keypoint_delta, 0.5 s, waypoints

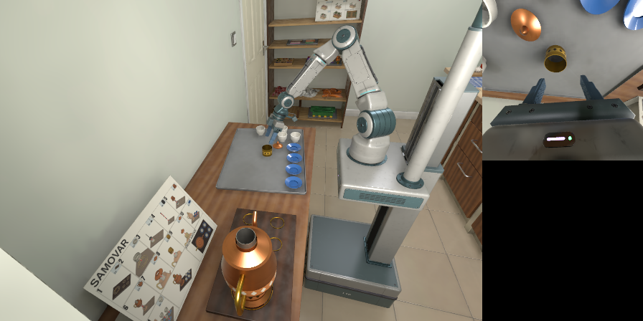R 96 706 1103, -38 92 -7, 16 -1 -99, 70. Camera 827, -5 61 79, 100 8 0

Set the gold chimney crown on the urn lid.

R497529515500500502500501501
